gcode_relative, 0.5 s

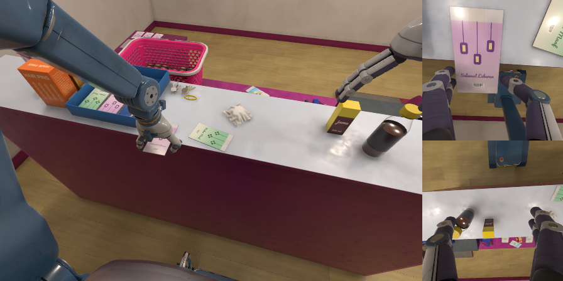R 547 -225 242, 0 0 -100, 0 100 0, 126, tips 0 -75 146, 12 74 147, -12 74 147. L 482 254 4, 12 -2 -99, 2 -100 2, 79, tips 0 22 144, 12 -73 147, -12 -74 147. Camera 153 20 510, 60 16 -78, 25 -97 0

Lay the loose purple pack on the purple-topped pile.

T2 G91 G1 X0.0 Y0.0 Z0.0 A0.0 B0.0 C0.0 S66.6
T2 M100 (thumb) 0.0 -13.5 -2.5
